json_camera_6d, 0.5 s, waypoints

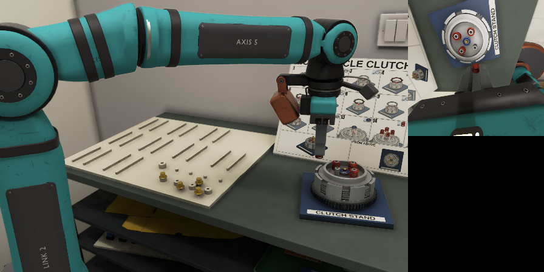R 252 25 763, 6 92 38, -31 38 -87, 16. Camera 1312, -6 -93 -37
{"arm": {"position": [0.252, 0.025, 0.763], "rotation": [0.950, 0.067, -0.304, -0.306, 0.376, -0.875], "gripper": 0.016}}

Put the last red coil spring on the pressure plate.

{"arm": {"position": [0.289, 0.043, 0.750], "rotation": [0.957, 0.050, -0.285, -0.283, 0.369, -0.885], "gripper": 0.000}}
